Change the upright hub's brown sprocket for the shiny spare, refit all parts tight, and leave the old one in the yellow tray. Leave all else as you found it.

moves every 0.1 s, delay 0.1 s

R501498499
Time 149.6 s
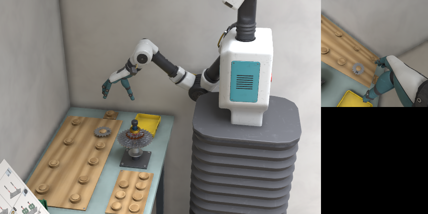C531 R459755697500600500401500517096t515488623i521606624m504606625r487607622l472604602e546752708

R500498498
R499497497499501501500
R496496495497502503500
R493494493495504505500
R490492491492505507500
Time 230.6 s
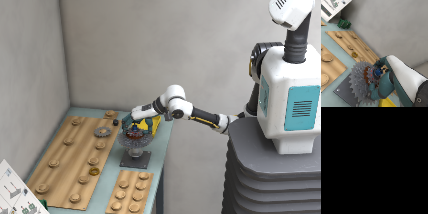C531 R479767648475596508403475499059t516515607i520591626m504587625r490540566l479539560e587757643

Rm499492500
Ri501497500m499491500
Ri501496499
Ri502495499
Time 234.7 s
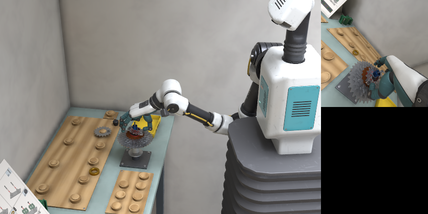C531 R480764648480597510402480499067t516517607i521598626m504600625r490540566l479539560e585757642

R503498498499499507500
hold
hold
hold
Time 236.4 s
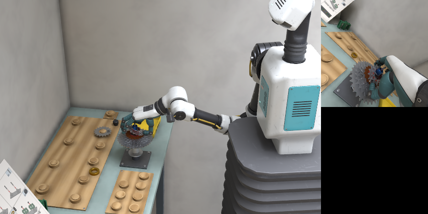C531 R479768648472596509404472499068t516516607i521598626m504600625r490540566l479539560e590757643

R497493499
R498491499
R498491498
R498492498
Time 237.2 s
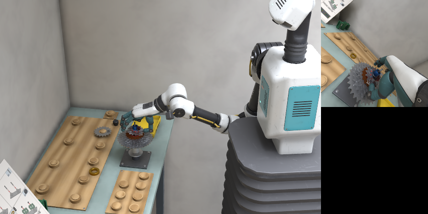C531 R479765648473596509404473500070t516515608i521598626m504600625r490540566l479539560e588757643

R500500498
R500502498t500502499
R501502499
R502500499500500501500
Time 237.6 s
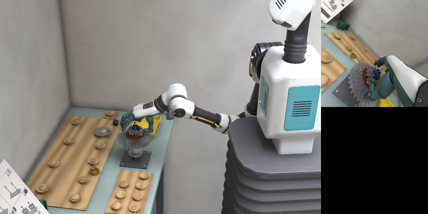C531 R479765648473596509404473499069t515516607i521598626m504600625r490540566l479539560e589757642

R502497499
R502495498500500501500
R502494499
R502494499
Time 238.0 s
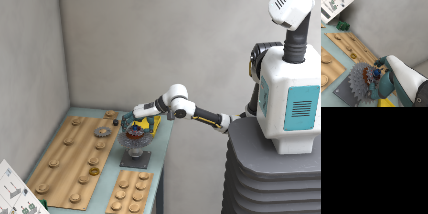C531 R480765647472595509404472499067t516517607i521598626m504600625r490540566l479539560e589757643

hold
R500497499
hold
hold
hold
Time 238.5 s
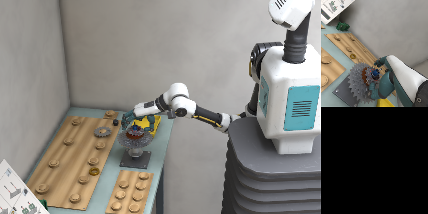C531 R480764648472595509404471500067t516517607i521598626m504600625r490540566l479539560e589757643

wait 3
R500502499
R500506499
R501508499
R501508499
R500505499
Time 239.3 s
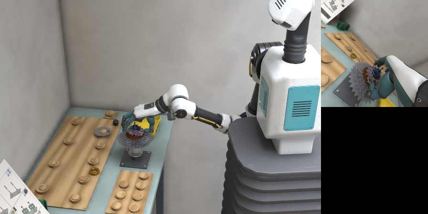C531 R480766648472595509404472500067t516517607i521598626m504600625r490540566l479539560e590757643

R500503499
hold
R499500499
R498499499
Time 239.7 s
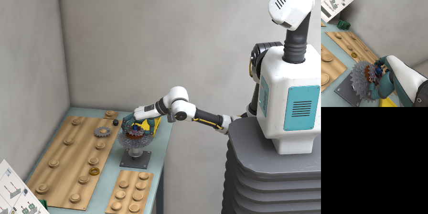C531 R480768648472595509404471499067t516517607i521598626m504600625r490540566l479539560e591757642

R496498499
R496498499
R497498499
R497497499500499499500
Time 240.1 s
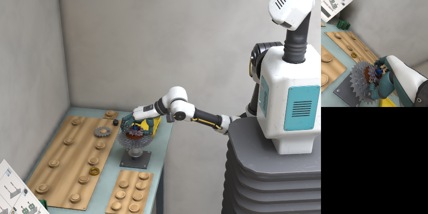C531 R479768648472595509404472500068t516516607i521598626m504600625r490540566l479539560e590757642

R497495499
R497493499
R499493499
hold
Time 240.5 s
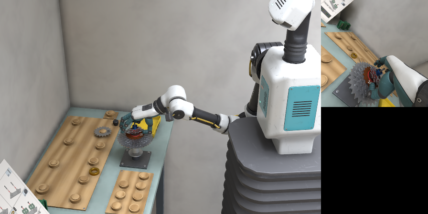C531 R478767648472596508404472499068t516517607i521598626m504600625r490540566l479539560e588757643

R500496499
hold
R500499499500501499500
R500502499
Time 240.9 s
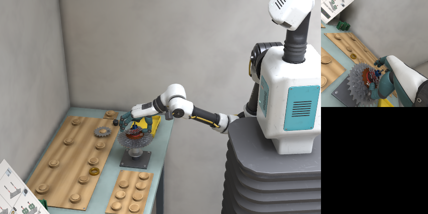C531 R478765648472596508404472499068t516517607i521598626m504600625r490540566l479539560e587757643

R500503499500500498500
R500503499
R500502499
R500501499
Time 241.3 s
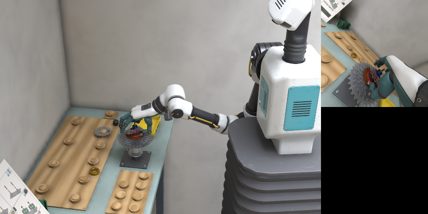C531 R478767648474596508403474499067t516517607i521598626m504600625r490540566l479539560e587757643

hold
hold
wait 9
R502499499501500501500
R504498499501500503500
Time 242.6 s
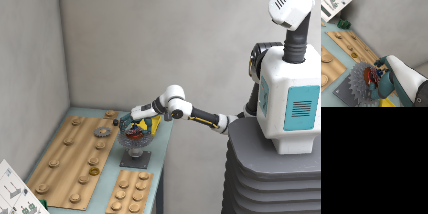C531 R478767648474596508403474499067t516517607i521598626m504600625r490540566l479539560e587757642

R506498498500500503500
R506497498500500503500
R505496499500500502500
R503495499500500502500
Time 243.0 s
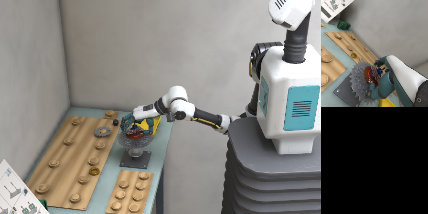C531 R480767647471595509404471499067t516517607i521598626m504600625r490540566l479539560e590757642

R501490499
R501488499
R500490499
hold
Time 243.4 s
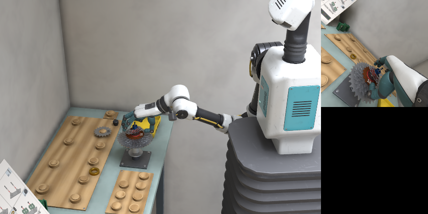C531 R480764647469595509405469499067t516517607i521598626m504600625r490540566l479539560e591757643

hold
hold
R500499499500500499500
R500499499500500498500
hold
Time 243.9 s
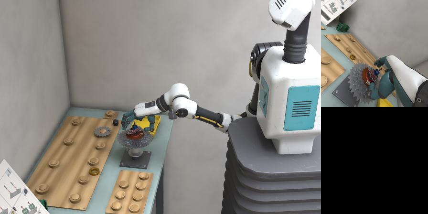C531 R480763647470595509405470499067t516517607i521598626m504600625r490540566l479539560e590757643

hold
hold
R500503499
R500507499
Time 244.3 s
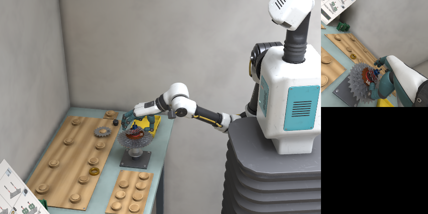C531 R480764647471595509404471499067t516517607i521598626m504600625r490540566l479539560e590757643

R500509499
R500507499500500499500
R500505499
R500503499
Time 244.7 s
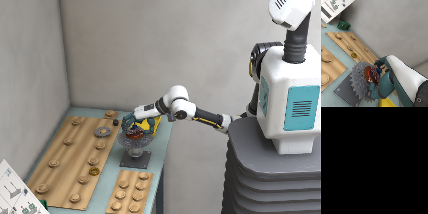C531 R480767648472596509404472499067t516517607i521598626m504600625r490540566l479539560e590757643

hold
R499499499
R498499499
R497499499
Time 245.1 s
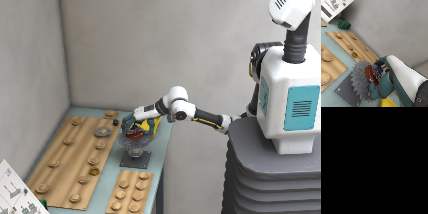C531 R480768648472596509404472499067t516517607i521598626m504600625r490540566l479539560e591757643

R497499499
R497498499
R497497499
R497496499500500499500
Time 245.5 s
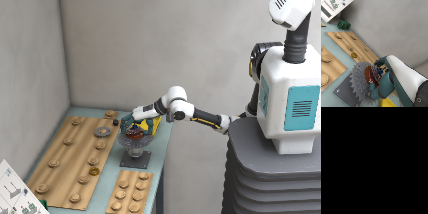C531 R479767648472596509404472499067t516517607i521598626m504600625r490540566l479539560e589757642

R498494499
R499493499
R500494499
hold
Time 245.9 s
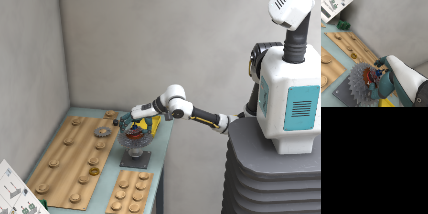C531 R478766648473596508404473499067t516517607i521598626m504600625r490540566l479539560e587757643

hold
R500499499
R500501499501500499500
R500502499
R500503499500500499500
R500503499
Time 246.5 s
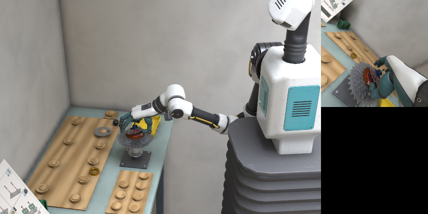C531 R478767648474596509403474499067t516517607i521598626m504600625r490540566l479539560e587757642

hold
hold
hold
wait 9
R502498499500500501500
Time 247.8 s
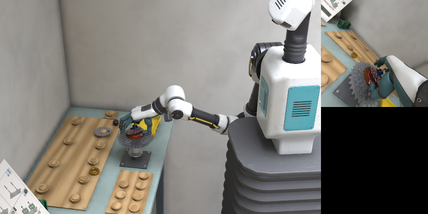C531 R478768648474596509403474499067t516517607i521598626m504600625r490540566l479539560e587757642

R504497499500500502500
R506497499500500503500
R505497499500500503500
R504496499501500503500
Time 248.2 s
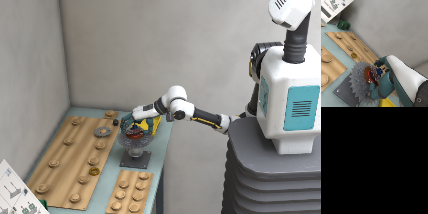C531 R479767648471595508404471499067t516517607i521598626m504600625r490540566l479539560e589757643

R503494499
R502490498
R501488498
R500490499
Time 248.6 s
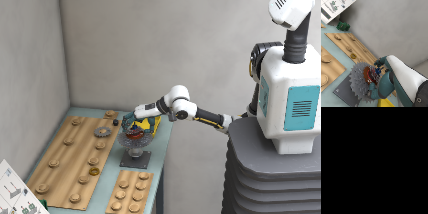C531 R480765647470595509405470499067t516517607i521598626m504600625r490540566l479539560e591757643

hold
hold
hold
R500499499500500499500
hold
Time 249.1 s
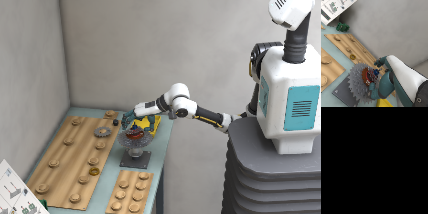C531 R480763648470595509405470499067t516517607i521598626m504600625r490540566l479539560e590757643

R500499499500500498500
R500499499500500499500
hold
hold
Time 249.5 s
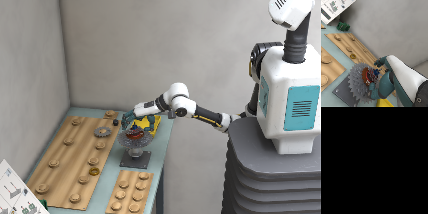C531 R480763648471595509404471499067t516517607i521598626m504600625r490540566l479539560e589757643

hold
R500503499
R500508499
R501510499
R501508499500500499500
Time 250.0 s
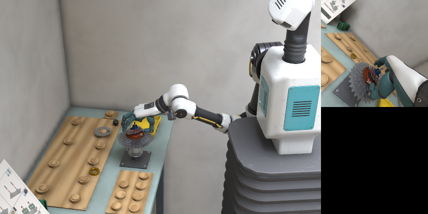C531 R480766648471595509404471499067t516517607i521598626m504600625r490540566l479539560e590757643

R500505499
hold
R499501499
hold
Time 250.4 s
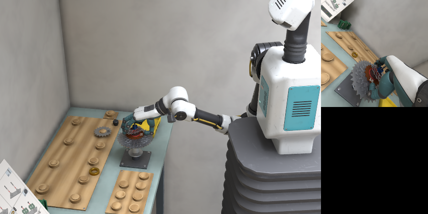C531 R480768648472596509404472499067t516517607i521598626m504600625r490540566l479539560e591757643

R498499499
R497499499
R496499499
R497499499
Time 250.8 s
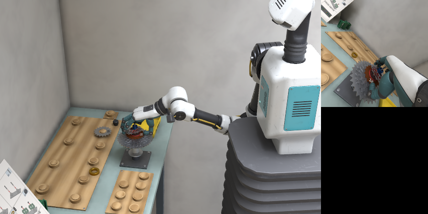C531 R479768648472596509404472499067t516517607i521598626m504600625r490540566l479539560e590757642

R497497499
R498496499500500499500
R498494499
R499493499
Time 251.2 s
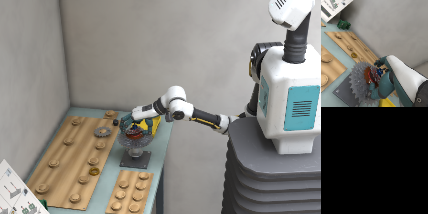C531 R478767648473596509404473499067t516517607i521598626m504600625r490540566l479539560e589757642

hold
R500496499
hold
R500499499
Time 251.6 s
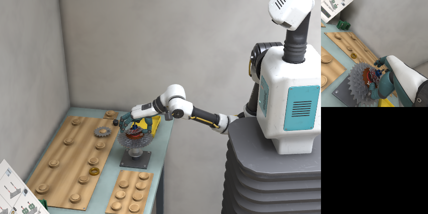C531 R478766648473596509404473499067t516517607i521598626m504600625r490540566l479539560e587757642

R500501499500501499500
R500503499
R500503499500500499500
R500503499
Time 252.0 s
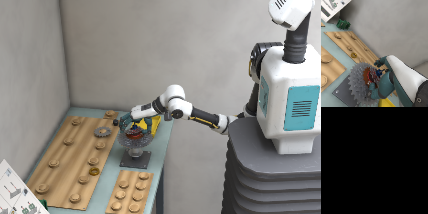C531 R478767648474596509403474499067t516517607i521598626m504600625r490540566l479539560e587757642

hold
R501500499
hold
hold
hold
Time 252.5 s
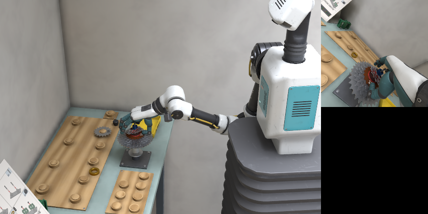C531 R478768648474596509403474499067t516517607i521598626m504600625r490540566l479539560e587757642

hold
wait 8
R502498499500500501500
R504497499500500502500
R505497499500500503500
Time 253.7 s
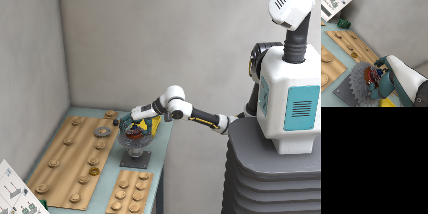C531 R478768648474596509404474499067t516517607i521598626m504600625r490540566l479539560e588757642

R505496498500500503500
R504496498500500503500
R504494499
R502491499
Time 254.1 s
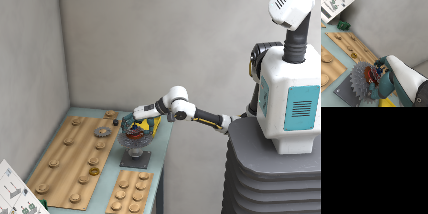C531 R480767647471595509404471499067t516517607i521598626m504600625r490540566l479539560e591757642

R501488499
R500490499
hold
hold
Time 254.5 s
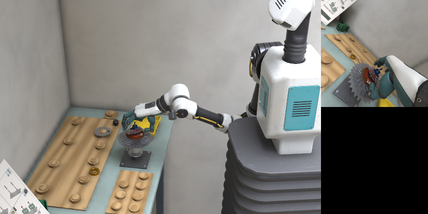C531 R480764647470595509405470499067t516517607i521598626m504600625r490540566l479539560e590757643

hold
R502492499
R503485499
R502476499500499499500
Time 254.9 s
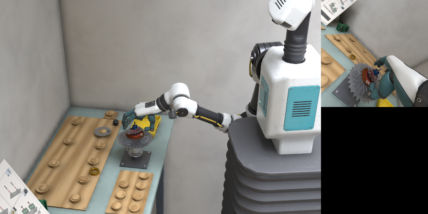C531 R481762647470595509405470499067t516517607i521598626m504600625r490540566l479539560e590757643

R500472499499497497500
R496473499498493493500
R493479500497490489500
R491485501497488486500
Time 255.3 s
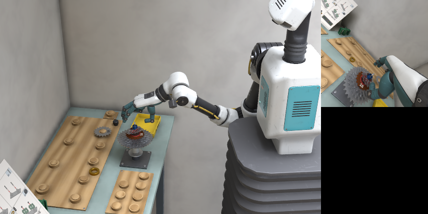C531 R480753647475597505403475494067t516517607i521598626m504600625r490540566l479539560e585755649

R492488500497488486500
R493490499498490488500
R495492499498492491500
R498494499499496494500
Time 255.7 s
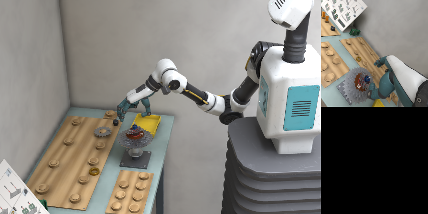C531 R478749648491600500402491481067t516517607i521598626m504600625r490540566l479539560e572749660

hold
R501498499500500500500
hold
hold
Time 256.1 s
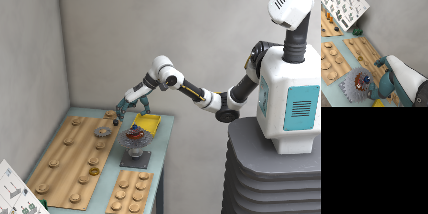C531 R478749648495600499403495478067t516517607i521598626m504600625r490540566l479539560e568747661

hold
Rt500500501i500501500
Rt501496508i501502500m501501500
Rt502487515i502505499m501503500
Rt502476515i502506499m502505500
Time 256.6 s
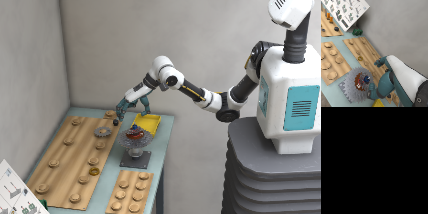C531 R478749648495600499403495478073t517512615i522601625m505601625r490540566l479539560e569747662

Rt498477509m502505500
hold
Rt498493499
Rm500501500
hold
